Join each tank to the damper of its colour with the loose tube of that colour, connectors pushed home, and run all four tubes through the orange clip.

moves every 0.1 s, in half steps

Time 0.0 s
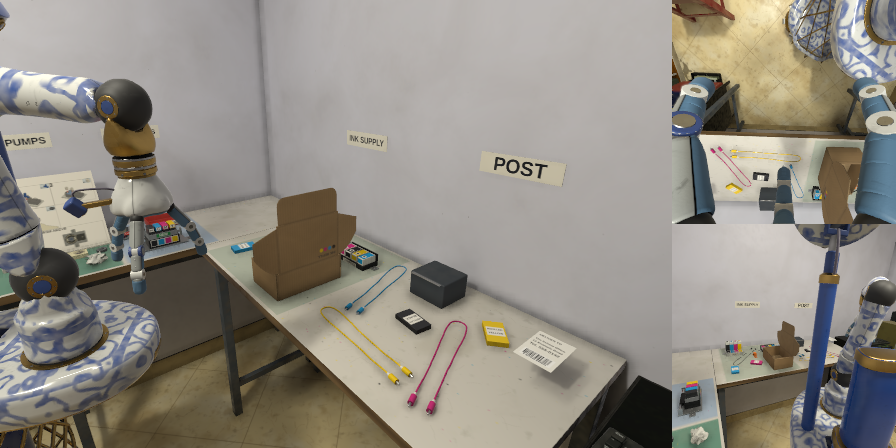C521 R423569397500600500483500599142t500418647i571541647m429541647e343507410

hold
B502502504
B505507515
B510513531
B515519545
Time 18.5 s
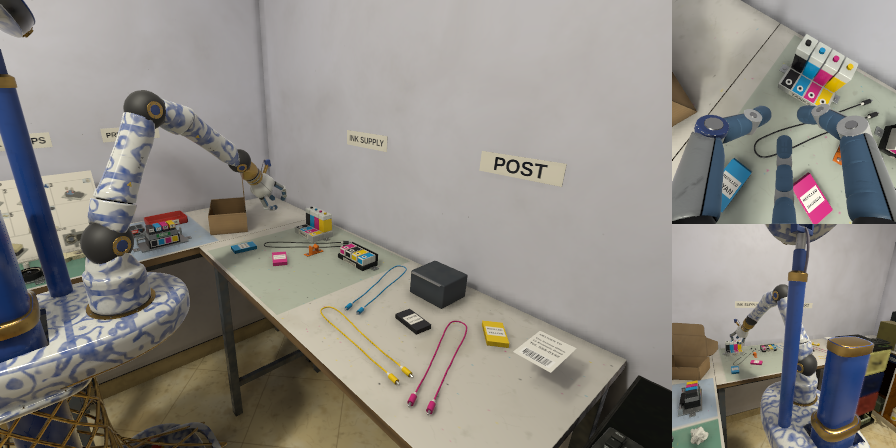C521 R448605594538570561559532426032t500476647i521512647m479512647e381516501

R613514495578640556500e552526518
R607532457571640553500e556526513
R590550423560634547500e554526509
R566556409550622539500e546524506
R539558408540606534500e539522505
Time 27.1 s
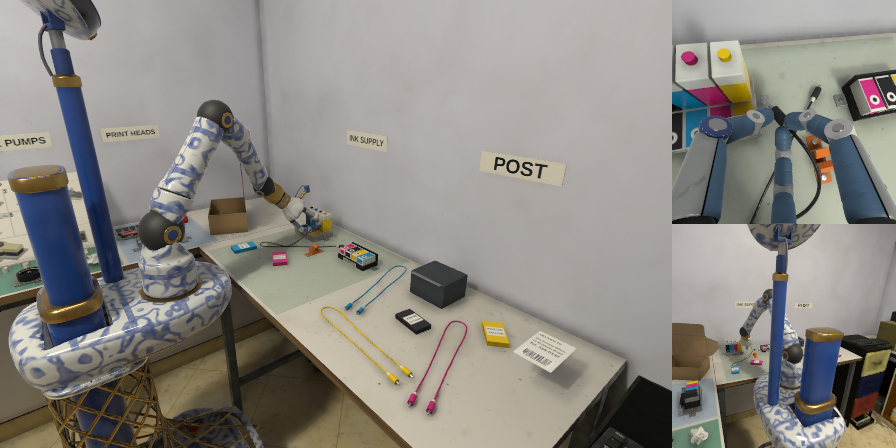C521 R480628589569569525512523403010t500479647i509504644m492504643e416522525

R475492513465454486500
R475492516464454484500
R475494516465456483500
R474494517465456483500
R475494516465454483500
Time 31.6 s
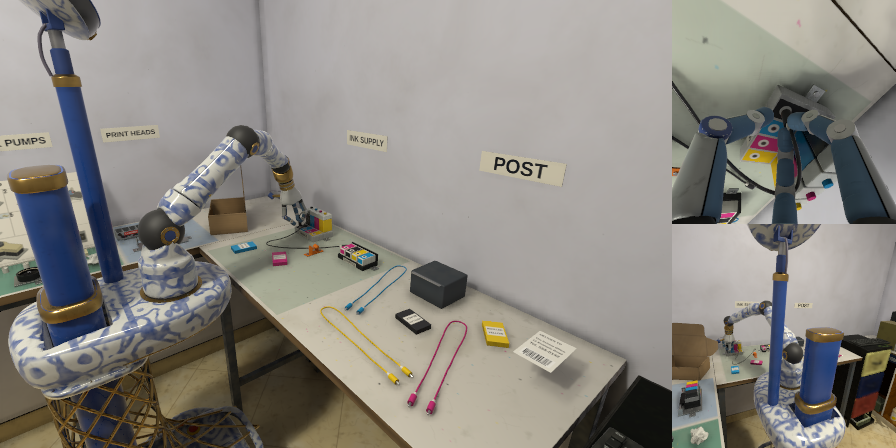C521 R462633619521596516576473560013t500479647i510507645m491507644e432541536

hold
R502508501
R503512502
R502518501
R502522501
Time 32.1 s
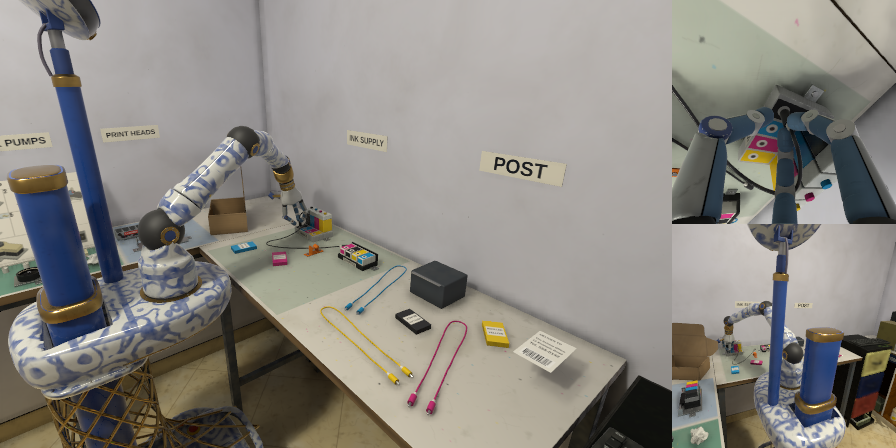C521 R462633619521596517576473560013t500479647i510507644m491507644e432541536

R500522500
R501520498498500503500
hold
hold
hold
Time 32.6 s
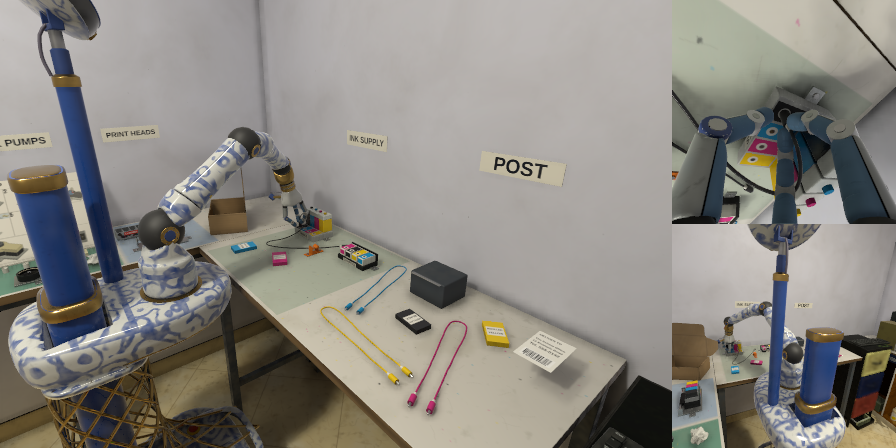C521 R462635619521596516576473560013t500479647i509507644m491507644e432542537

R498502499
R498492499
R500492500
hold
hold
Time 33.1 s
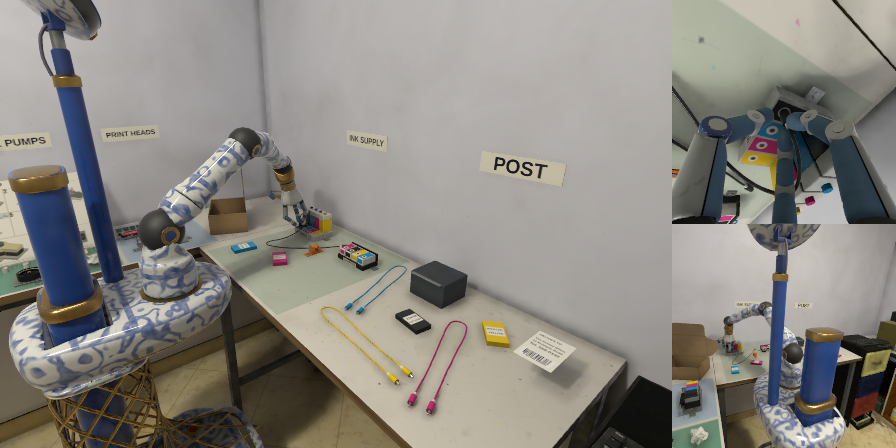C521 R462634619520597516576475560013t500479647i509506645m491507645e433542536

Ri510506499m490506499
hold
Ri510506498m490506498
Ri505502501m494503501
Ri499499503m500499503
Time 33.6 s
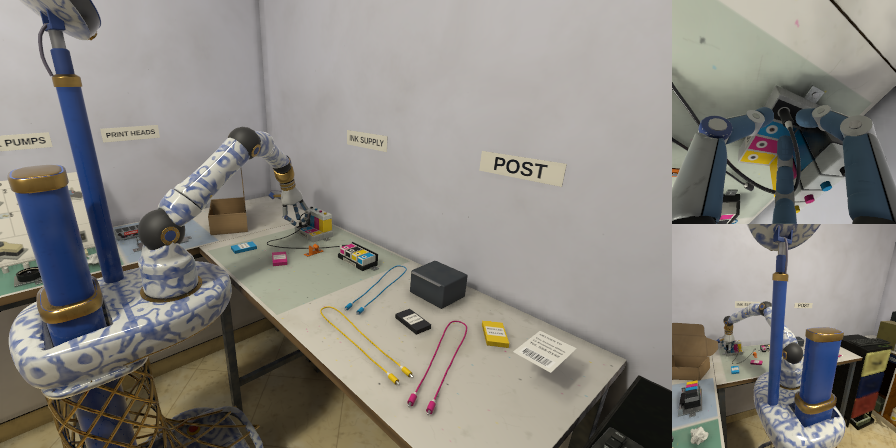C521 R462633619520597516576474560028t500479647i519512644m482512643e432542536

Ri497497503m503497504
Ri496497502
hold
hold
hold
R482482484
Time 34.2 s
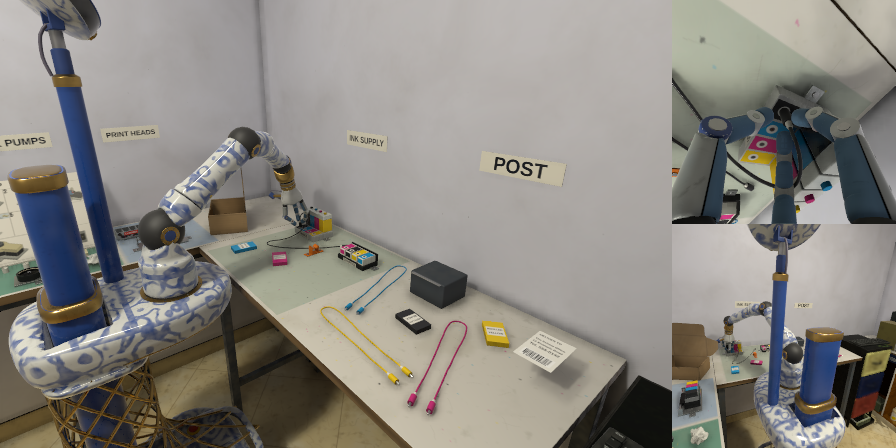C521 R462633619520597516576474560021t500479647i515509647m485509647e432542536

R467462471500500497500
R467446471500496487500e458444475
R478446483498492476500e447448484
R487458490500486462500e438454492
R492472494503480451500
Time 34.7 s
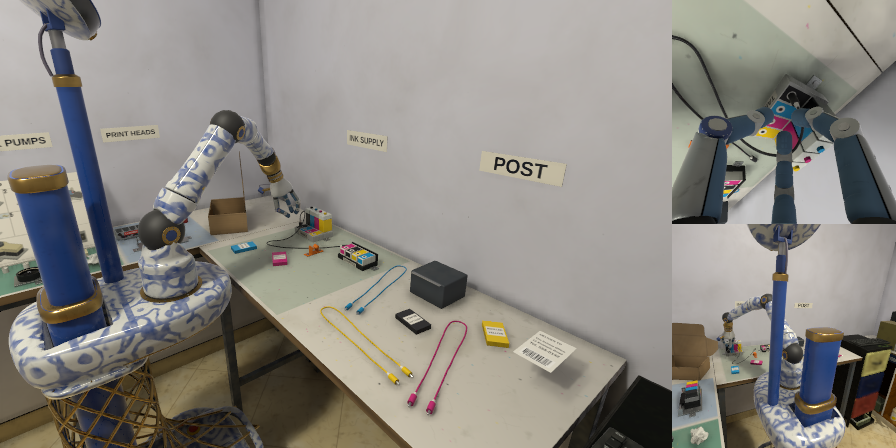C521 R456622614536592517567462564021t500479647i515509647m485509647e421529531

R495478493506474447500
R499478492509472449500
R503476490514466455500
R505476487518460461500
R513478480519458469500
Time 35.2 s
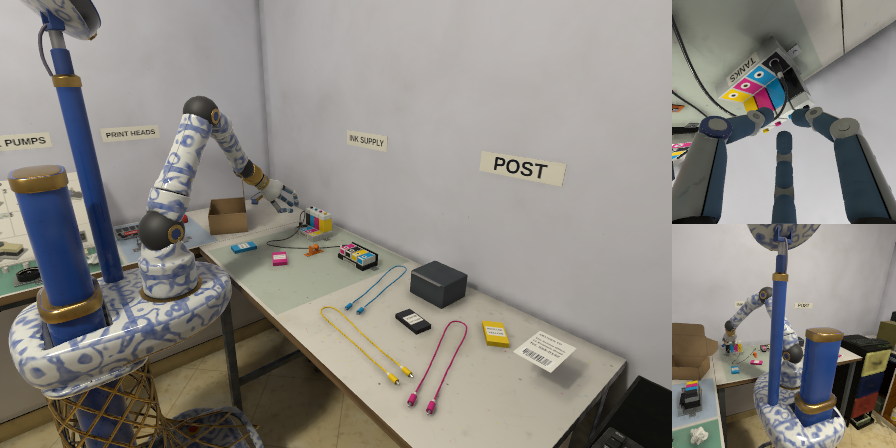C521 R457615612563566541523434571021t500479647i515509647m485509647e406519526

R521480476517456478500e518478451
R532484469511450486500e546482437
R544488460502444491500e563488425
R548492459486446492500
R549494460471452488500
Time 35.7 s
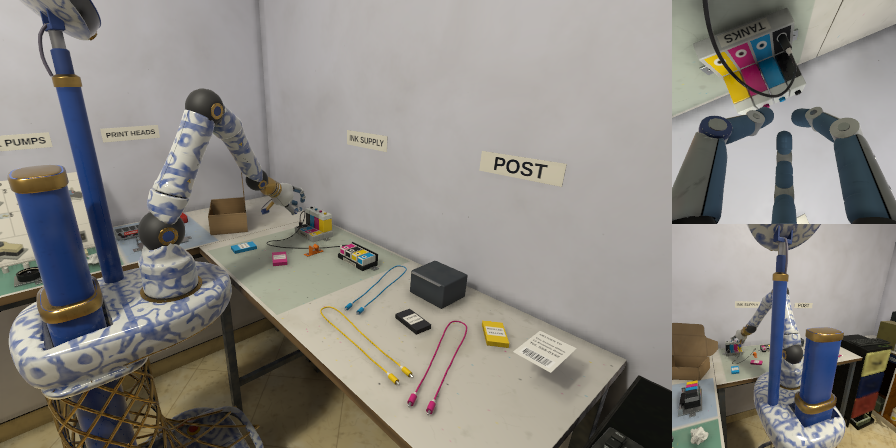C521 R466611603544557569482430569021t500479647i515509647m485509647e416515510

R544496466458460485500
R541496471454466484500
R533496477451470485500
R532498479448474485500
R529502479448476482500
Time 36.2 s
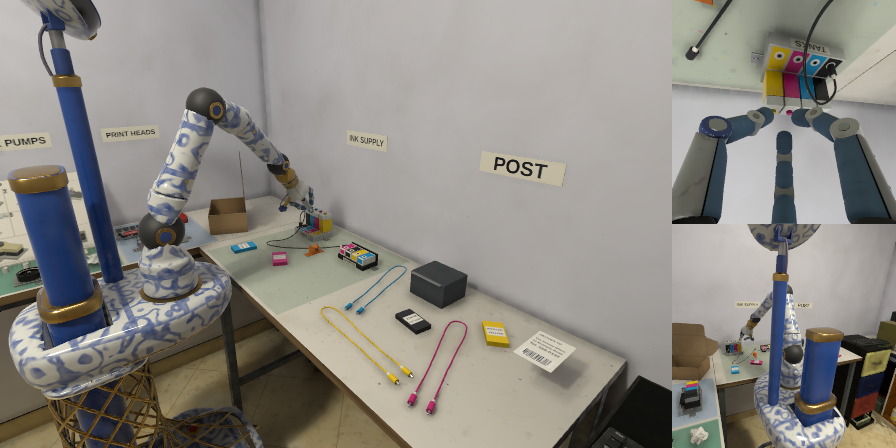C521 R475611595533579552451468581021t500479647i515509647m485509647e417515508

R529506479449476481500
R530508481450476479500
R530514481451474475500
R528520481457472471500
R526526483461468469500
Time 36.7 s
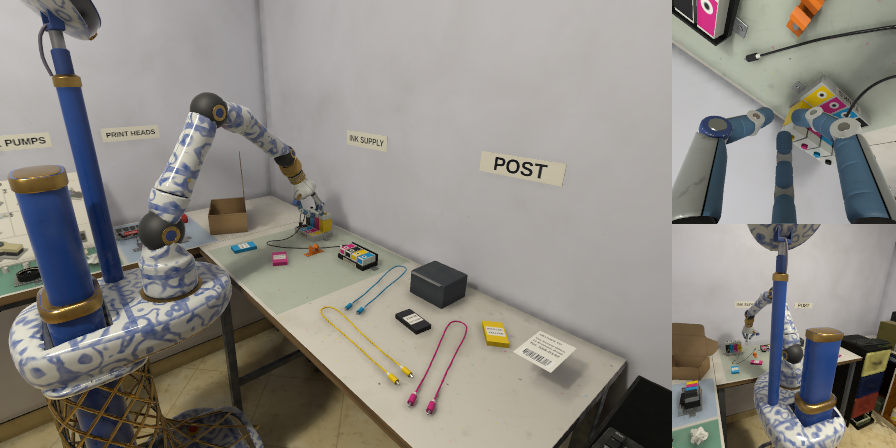C521 R484615588542588522430516570021t500479647i515509647m485509647e415518518

R525530484463464469500
R525536484462464470500
R524536486464464472500
R523538487464462472500
R521540486465460473500
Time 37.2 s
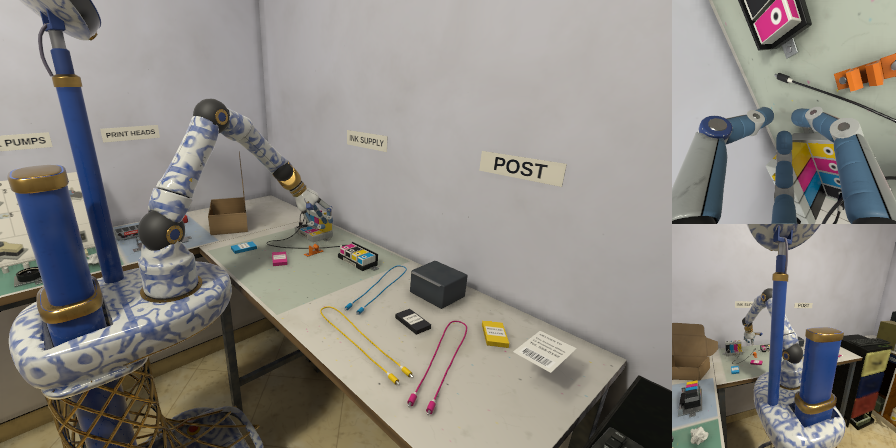C521 R491624583559580510422554531021t500479647i515509647m485509647e414523527

R520540488466460476500
R519540489469462478500
R516540492472464481500
R515542494481476488500
R515546497492490494500
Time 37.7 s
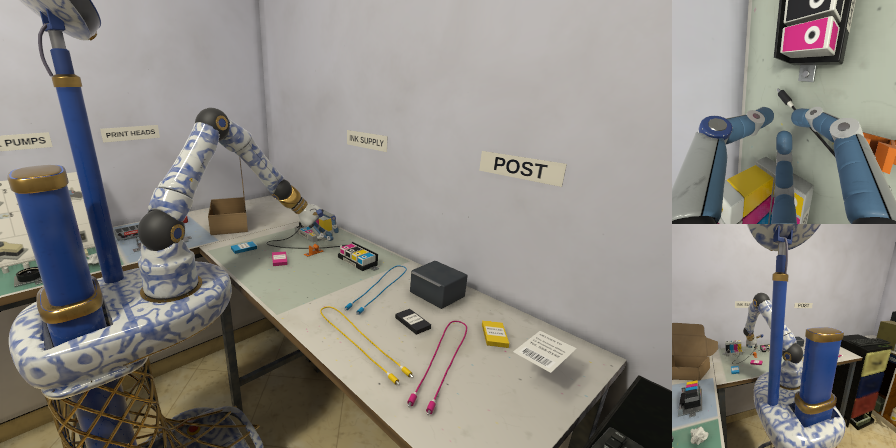C521 R496634580569571511429570489021t500479647i515509647m485509647e411529538

R511534499
R504514501
hold
hold
R516506505500498500500
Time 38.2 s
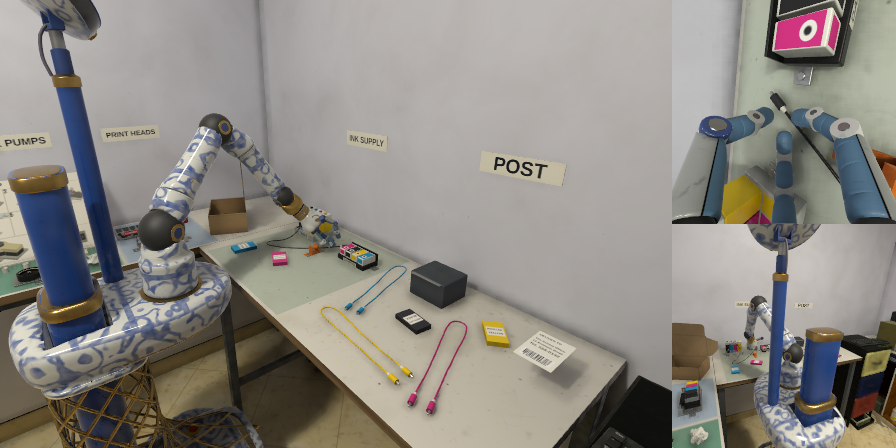C521 R498639580570571511430571488021t500479647i515509647m485509647e411533541

R534512509
R537520508502498501500
R529522508
R516522505501498498500
R507520501
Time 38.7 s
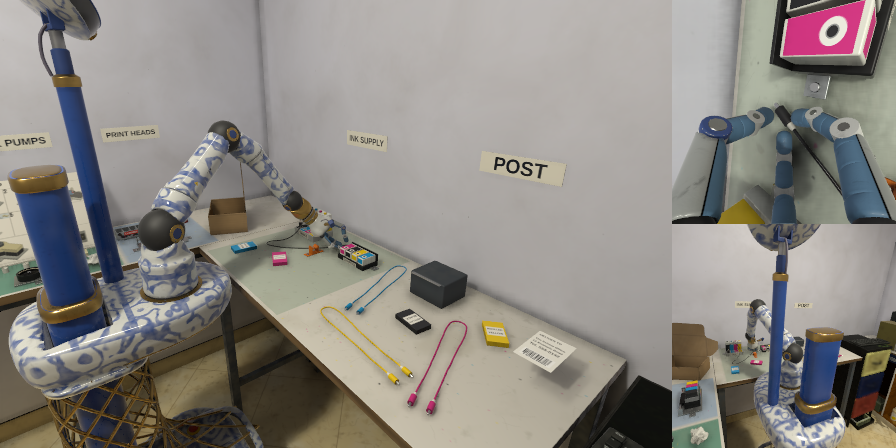C521 R506644582570571513430571488020t500479647i514507646m486508646e416539544

R500514500
Ri501505502m499504502
Ri502510503m498509503
Ri502514504m498513504
Ri490505501m510503501
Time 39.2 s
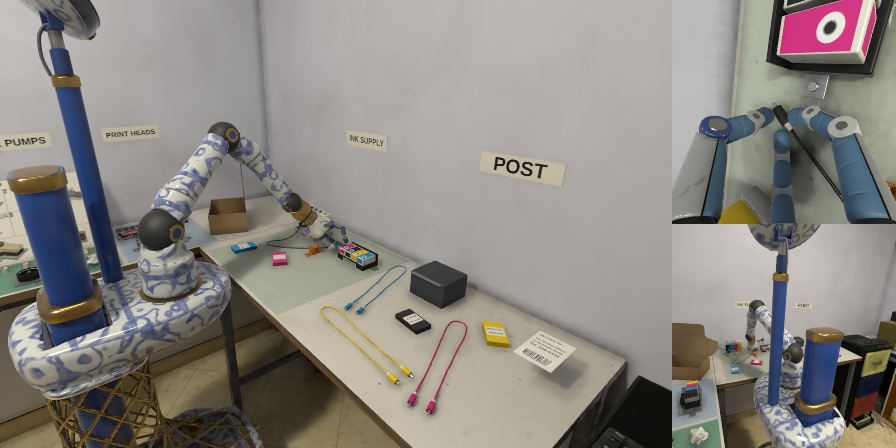C521 R505644582570570513431571488018t500479647i514505646m486506646e416539545

Ri479495490m520494490
Ri480495490
Ri488499494m512499494
Ri489503496m511502496
Ri490503496
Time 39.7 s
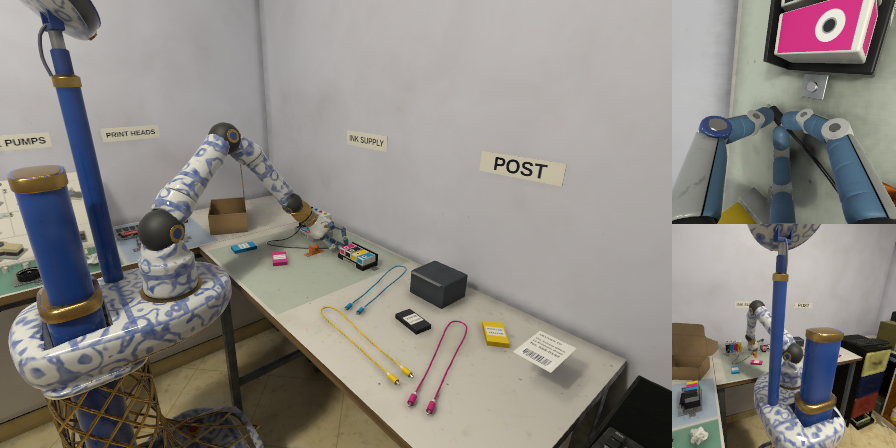C521 R506645582570570513431571488009t500479647i508501644m491501644e416540545

hold
hold
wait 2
R500478500503506500500
R498456499508516496500
R488452493513532493500
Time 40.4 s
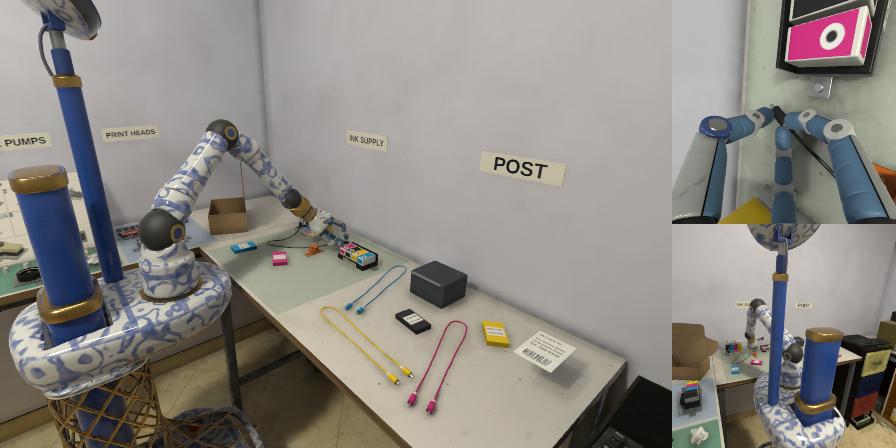C521 R505639582572569510431573496011t500479647i509504645m492504645e415537544

R475460486515546491500
R469472481514554495500
R466482479512556501500
R467488477509558507500
R470492477509556515500
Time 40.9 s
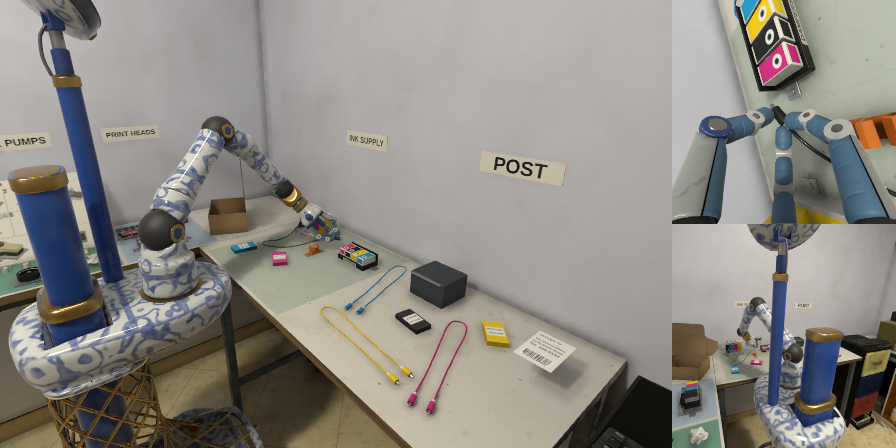C521 R497633576570569481440571538011t500479647i509504645m492504645e412535543

R470494474507554521500
R471496472505552526500
R472500471504548531500
R473502469503540532500
R475504467502528527500
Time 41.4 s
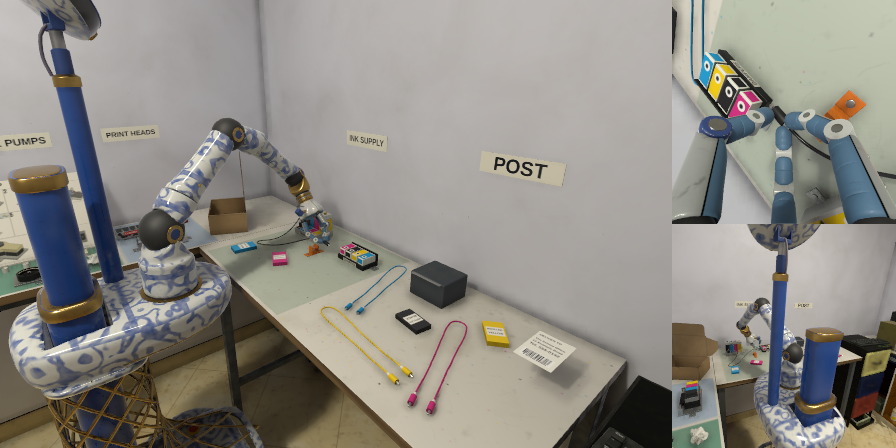C521 R488633568539584461446555564011t500479647i509504645m492504645e421536539

R475506470502516517500
R485504480501508508500
hold
R500500500
hold
hold
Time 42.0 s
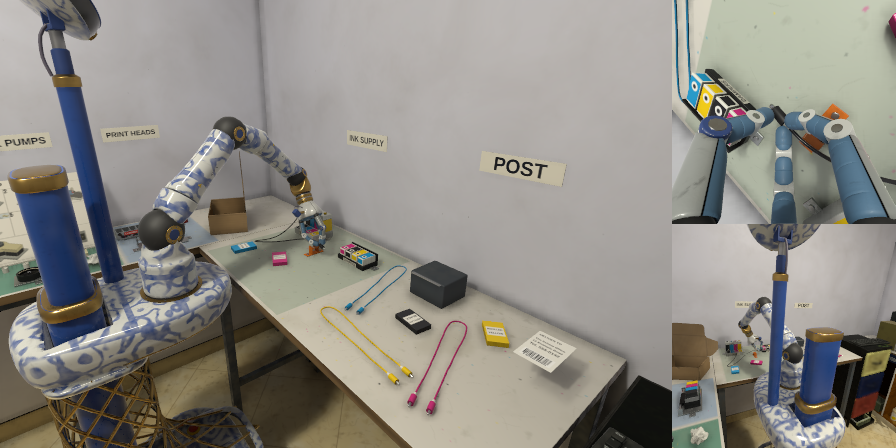C521 R485634564532586460447551568011t500479647i509504645m492504645e422535537

R500502500492496494500
R501506498484492488500
R502508501480488484500
R503510500479486481500
R501510498478486480500
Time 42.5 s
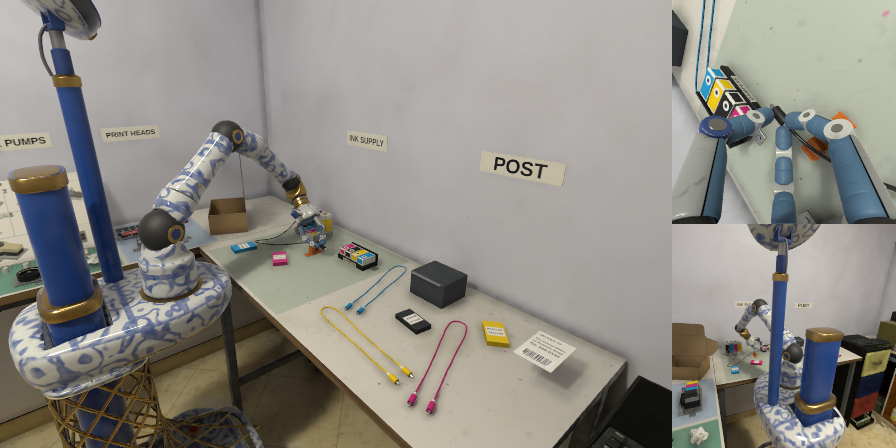C521 R486636564546574451448567553011t500479647i509504645m492504645e417540545

R500512500479488481500
R500520500485492486500
R504530498493496492500
R504534498
R501528498
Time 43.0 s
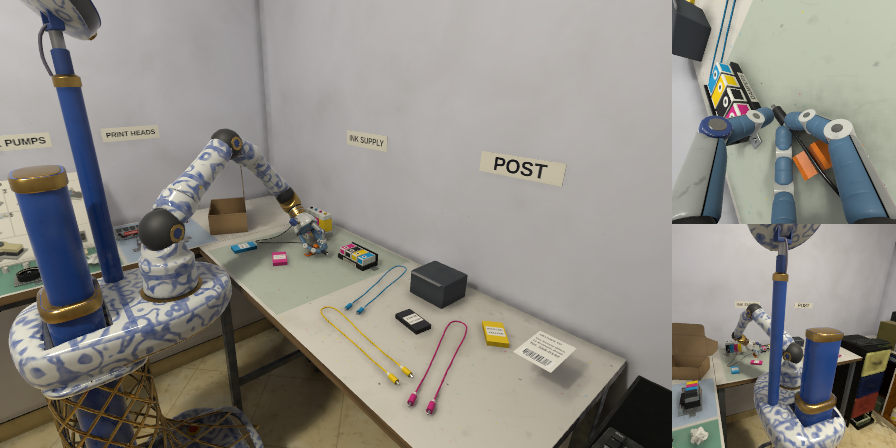C521 R487642564554565447452576544011t500479647i509504645m492504645e416545550

R497516498500512500500
R494504495500526500500
R492500494500532500500
R493500492500532500500
R494500495500532500500
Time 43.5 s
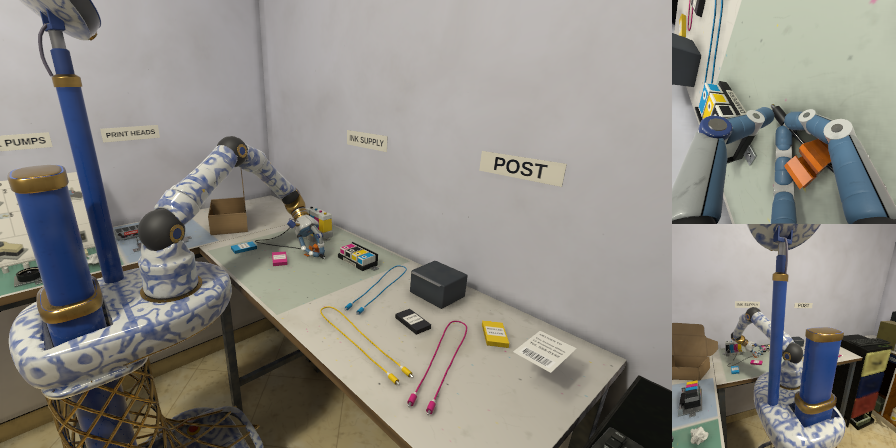C521 R485643562542565437463576553011t500479647i509504645m492504645e419551552

R492500497500534500500
R492500497502534501500
R492500494502532501500
R492500494500532500500
R492500497499530502500
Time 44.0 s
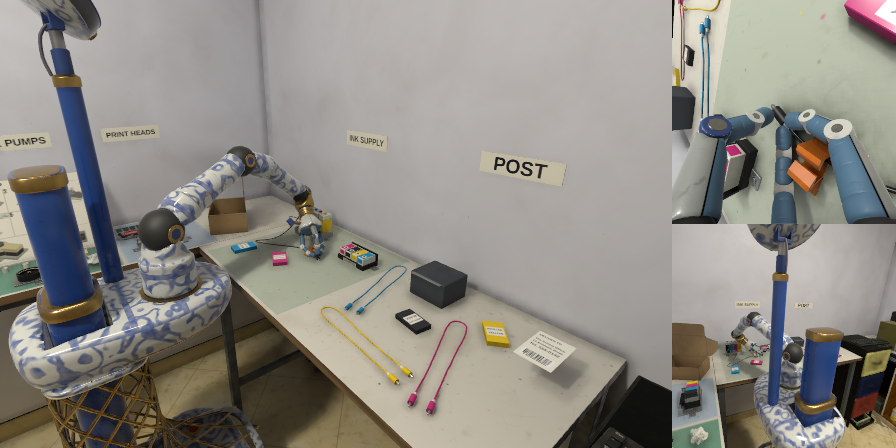C521 R482643561521566427481576563011t500479647i509504645m492504645e425559553

R496500499500518500500
R498500499
hold
hold
R508498486499492502500
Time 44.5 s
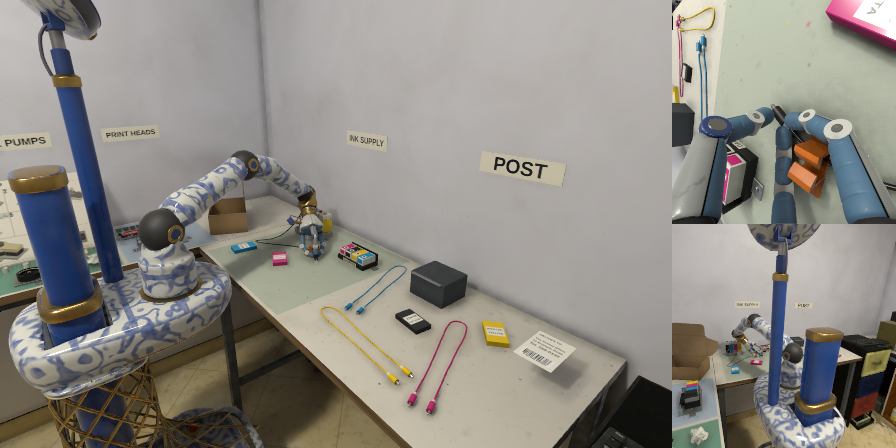C521 R482644561515566426486576564011t500479647i509504645m492504645e427562553

R518494471499484502500
R526490457500476500500
R531488451501470498500
R535488449500468500500
R539488447500466500500
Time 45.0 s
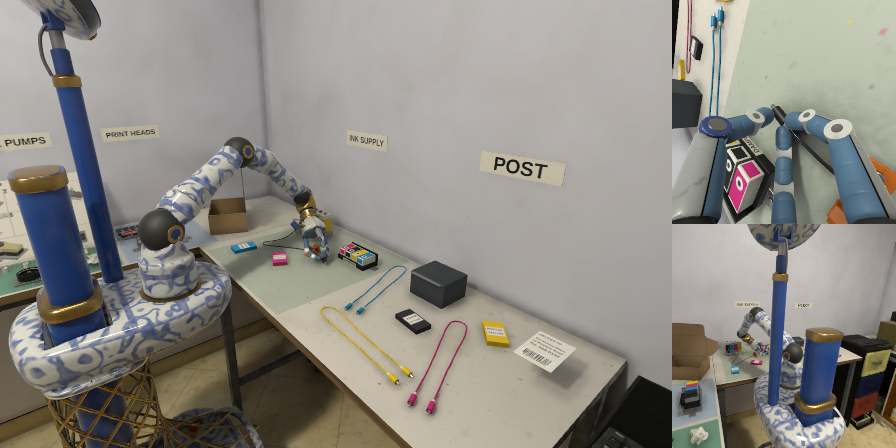C521 R489641550531565431472576559011t500479647i509504645m492504645e425550548

R542486446500466500500
R542486446500468500500
R548486441500478500500
R555486436500488500500
R559484434
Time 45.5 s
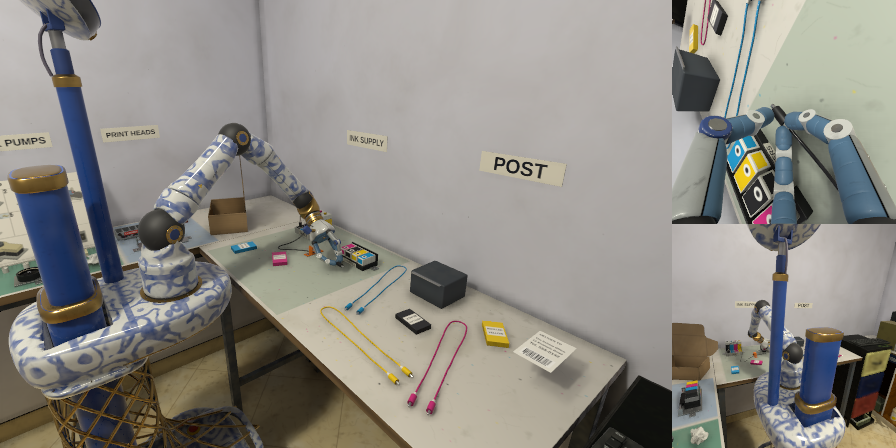C521 R502638534546566440458575551011t500479647i509504645m492504645e425539539

R560484433
R567480443501498498500
R570474459501494498500
R569470486498490499500
R566468506498488499500
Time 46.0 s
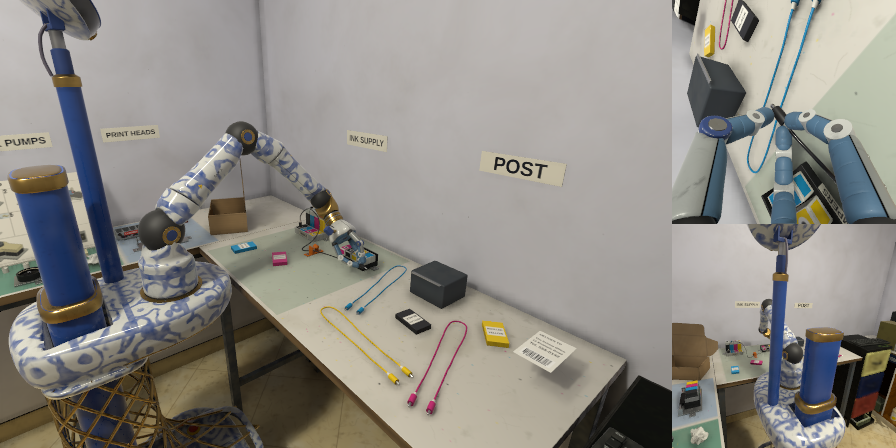C521 R520632522549566442456575549011t500479647i509504645m492504645e433538532

R556472516500488500500
R545476514501490498500
R525486507
hold
hold
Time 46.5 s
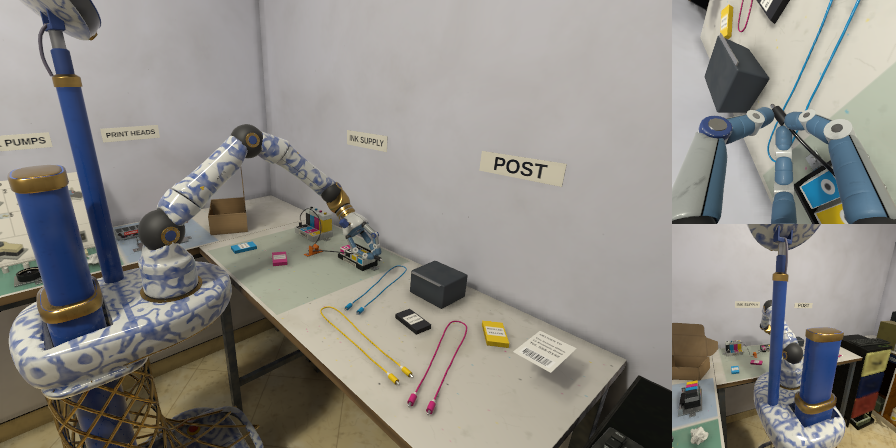C521 R530627524552566446453575546011t500479647i509504645m492504645e436539530

hold
R494486508509504505500
R490474515519510508500
R489476517533518510500
R491484518542524515500
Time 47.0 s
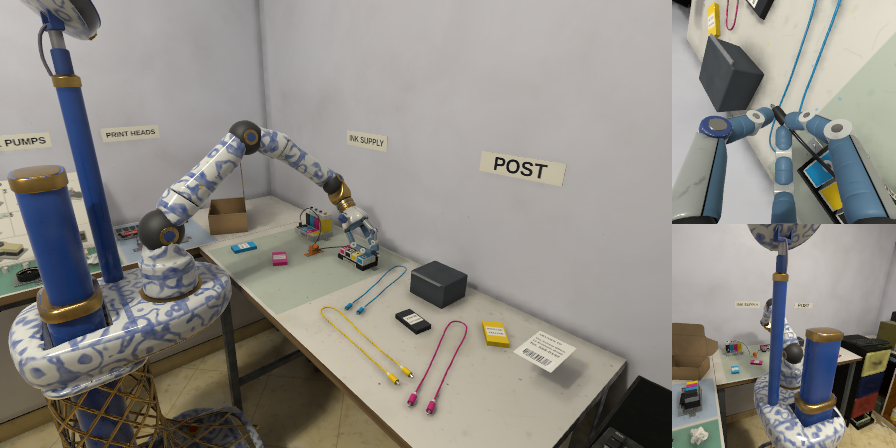C521 R528624527546575452454566559011t500479647i509504645m492504645e436536526

R492488519549528515500
R491490518552528515500
R489492517553528513500
R490496515553530511500
R490498515551530509500
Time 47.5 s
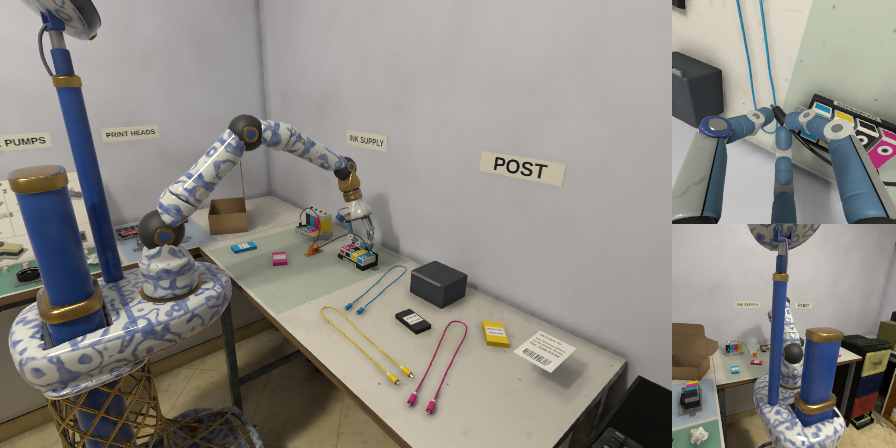C521 R525622533527595482469526592011t500479647i509504645m492504645e440531512

R489498514551530507500
R489498514552532505500
R489498514550534504500
R488500516550536504500
R486500517549536503500
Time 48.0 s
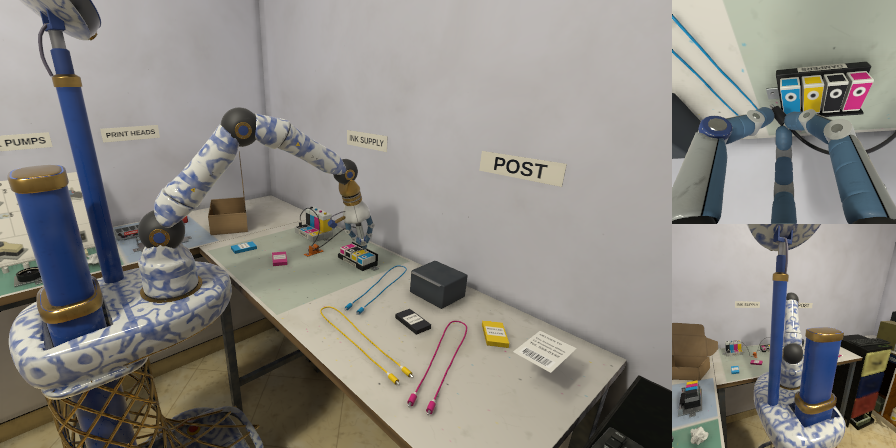C521 R522622539524595519499481598011t500479647i509504645m492505645e439526499

R485500519547538501500
R484500520546540500500
R482502524544540502500
R480502525542540502500
R480504525537538501500
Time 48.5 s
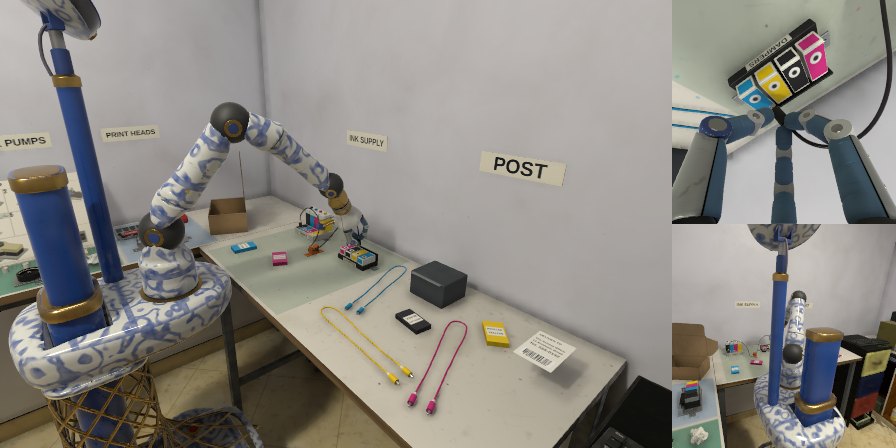C521 R518622546537582545532444576011t500479647i509504645m492505645e437522488

R479504527532534502500
R478506528522524502500
R478508528512512501500
R485506519504504501500
hold
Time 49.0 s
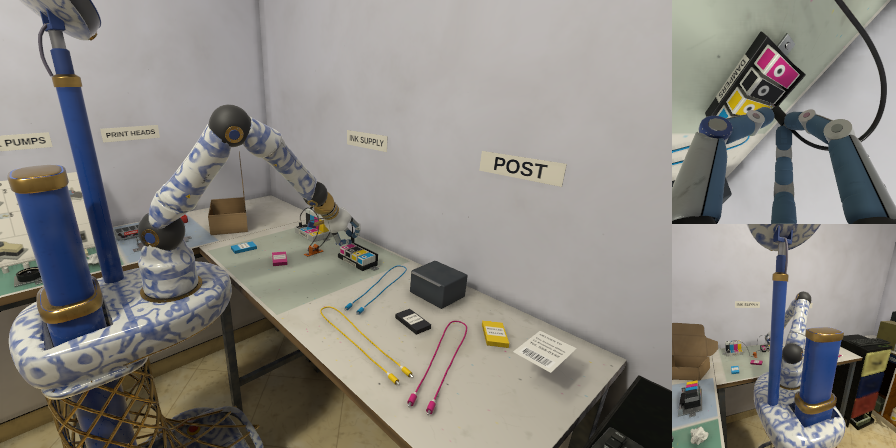C521 R513623553545574550545433558011t500479647i509504645m492505645e439523481

hold
hold
R497516500507502501500
R496524499511504499500
R498520496508504499500
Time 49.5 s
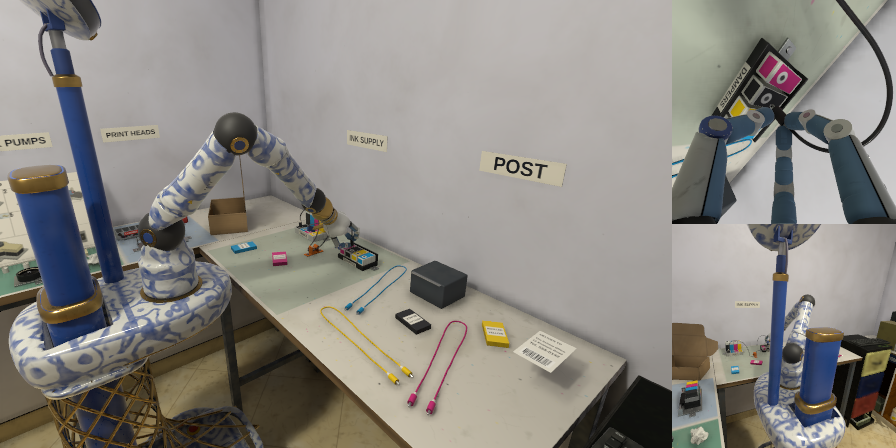C521 R513627552547571553546430554011t500479647i509504645m492505645e443527475

R497516500506502499500
R499516502
R500514500
R498510499
R494510501498500503500
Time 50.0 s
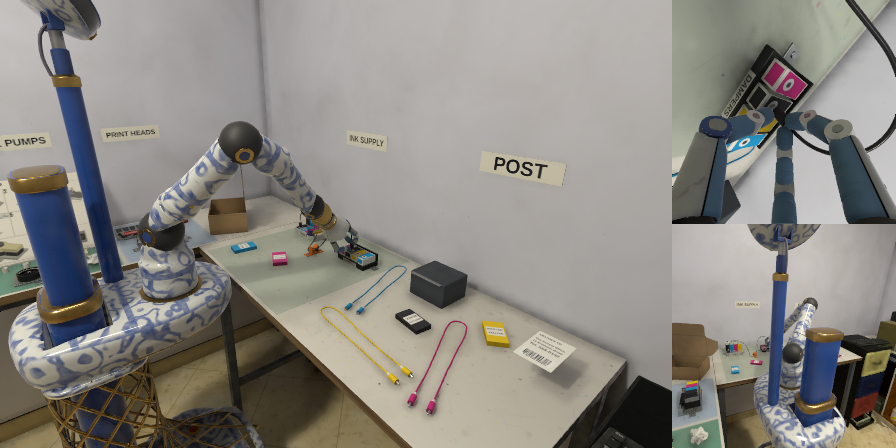C521 R512630552547570553547429553012t500479647i509506645m492506645e446531471

R496512502489500511500
R499510502478500518500
R501502506476500522500
R503496505474500523500i489495494m510493494
R503496505472500523500
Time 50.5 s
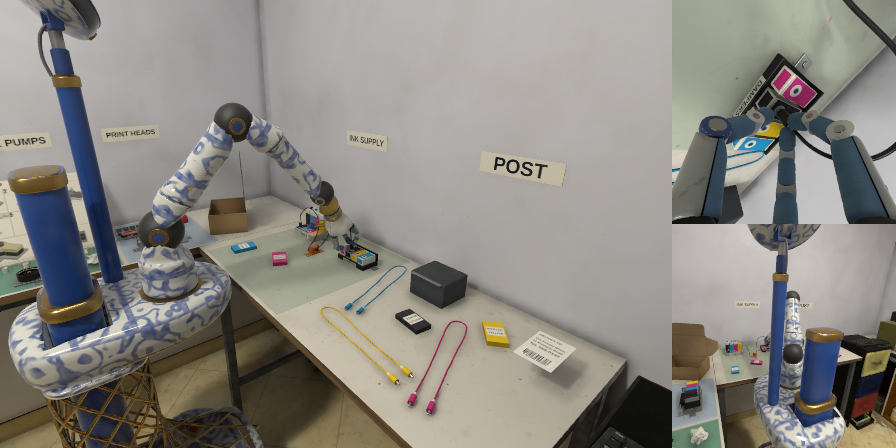C521 R512630552533586540557448564013t500479647i510507645m492508645e436523498

R502498504470500525500m510494495
R500500503470502525500i489497495
R500500500472502523500
R500502500479500514500
R500504500491500505500
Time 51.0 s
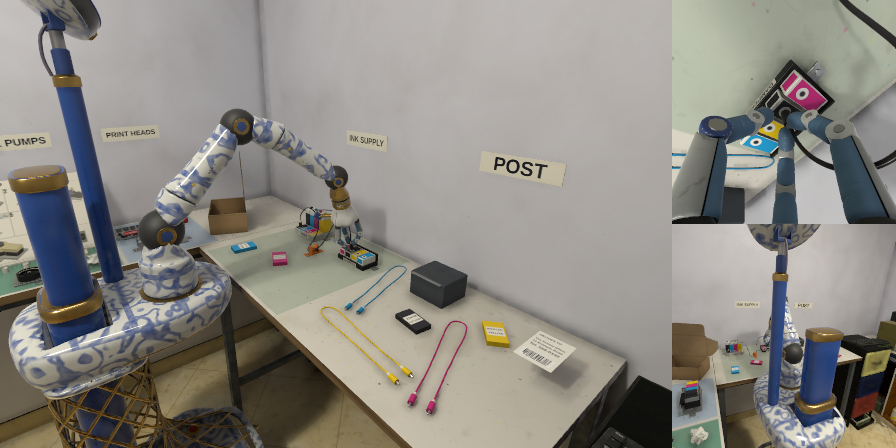C521 R512629552518596520563473572014t500479647i510507645m492508646e434528516

hold
hold
R498508499
R501510498
R501516498
R502522501
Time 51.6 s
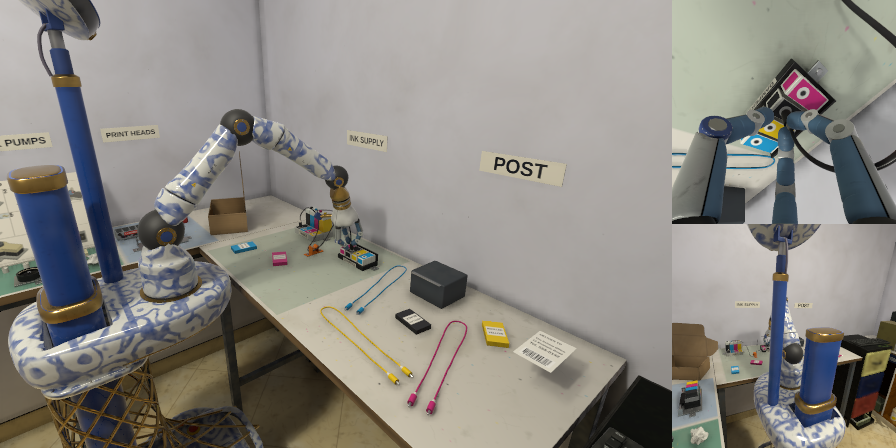C521 R512630552518596520564473572013t500479647i510506645m492507645e435528516

R499522502
hold
hold
R500522503
R500526503
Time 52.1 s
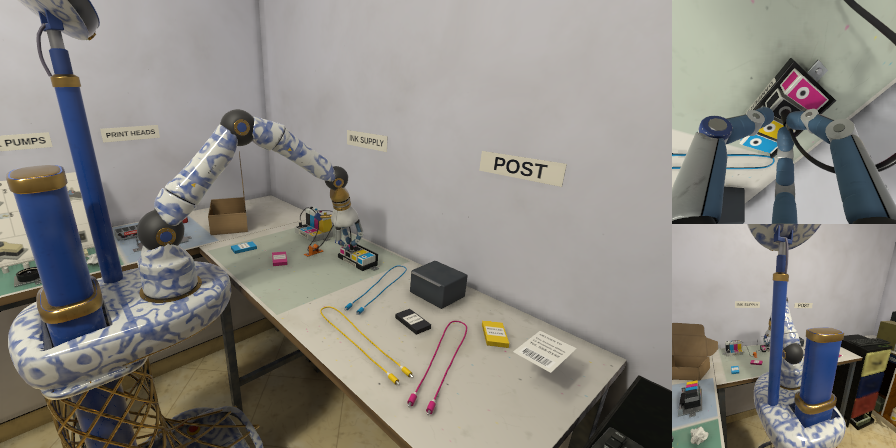C521 R512630553519596521564472572013t500479647i510506645m492507645e435528516

R499530504
R499532504m509497497
R499526504
hold
hold
R499516502
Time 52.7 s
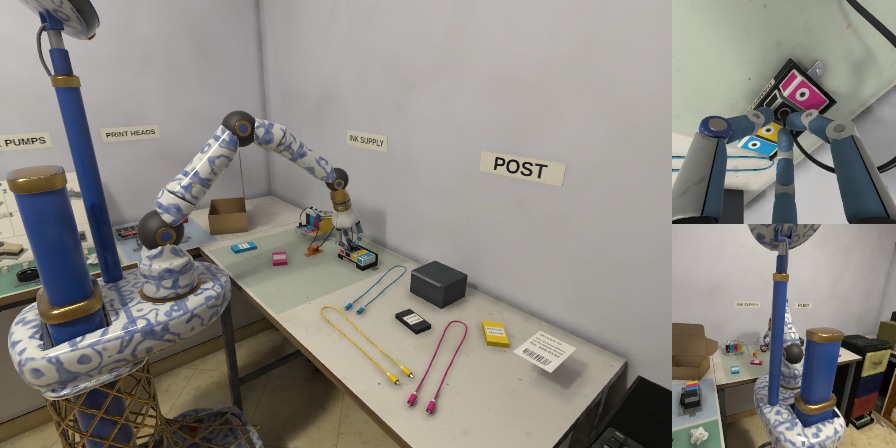C521 R513631553519596521564472572013t500479647i510506644m491507645e436529516

R499508502
R499498502
R499492502
R499492502i489498495
Ri487497493
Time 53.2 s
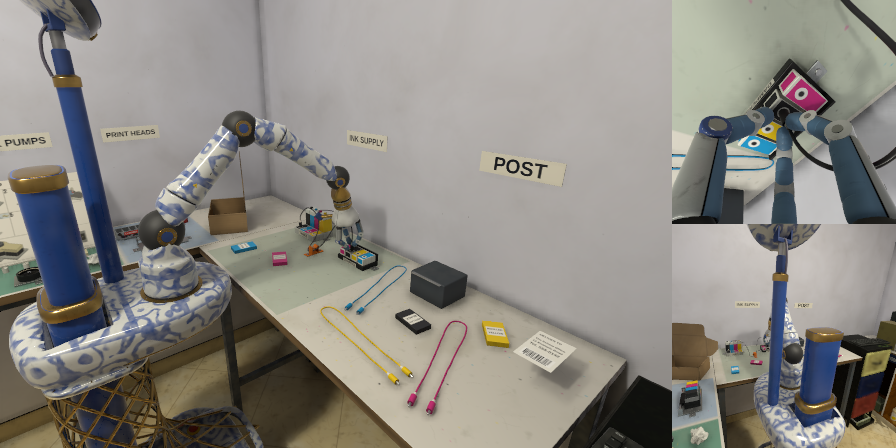C521 R513630553517597520564474572012t500479647i508506645m490506646e435529517

Ri486497493m511498495
Ri486497493
Ri501502499m494504500
Ri510506499m490506499
Rm491506499
Ri510505499
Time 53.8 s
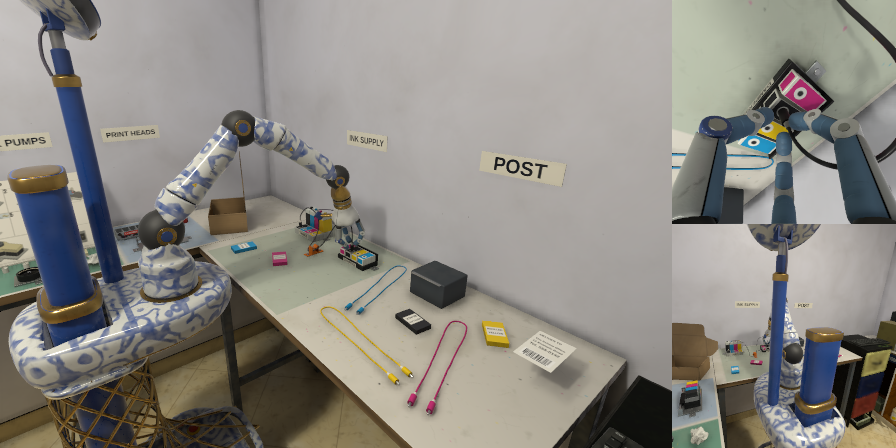C521 R512630553517597520564474572022t500479647i513509643m483510646e435529517

Ri504502502m501500501
Ri500499503m504498501
Ri498498503
Rm503498500
hold
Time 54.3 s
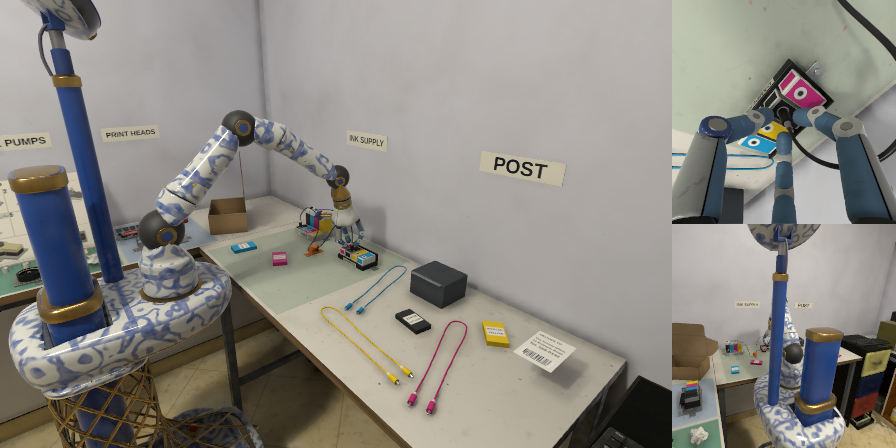C521 R513630553517597520564474572022t500479647i516509646m485509647e435529517

Ri499499500
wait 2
R485482480
R471462465
R470444467
R480438480499500502500
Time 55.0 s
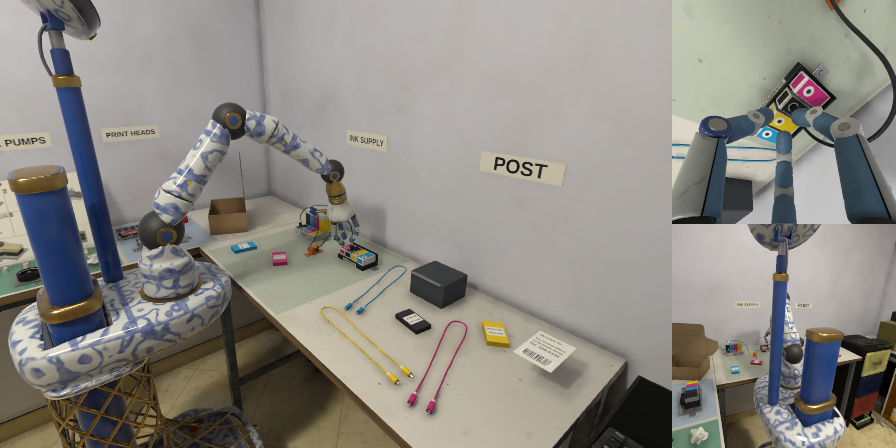C521 R508623548518596520564473572021t500479647i515509646m485509647e430523512

R490458490
hold
hold
hold
B500499500
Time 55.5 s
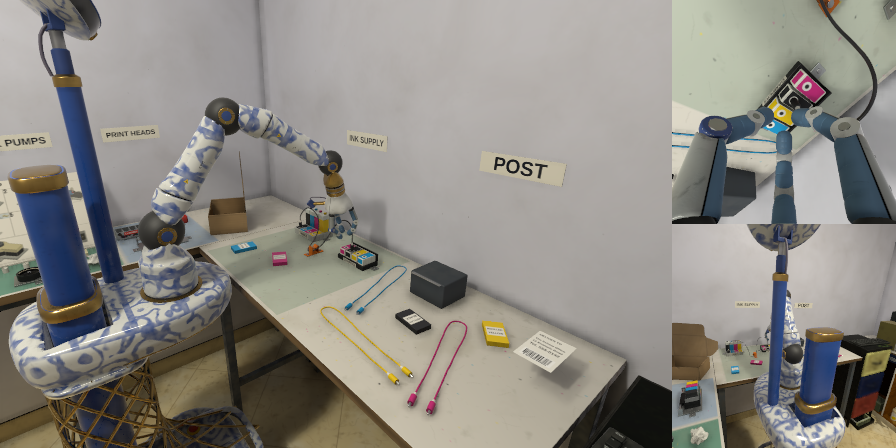C521 R507617547517597520564474572021t500479647i515509646m485509647e427521511

B500492500
B500480501
B501467501
B501458501
B501454501
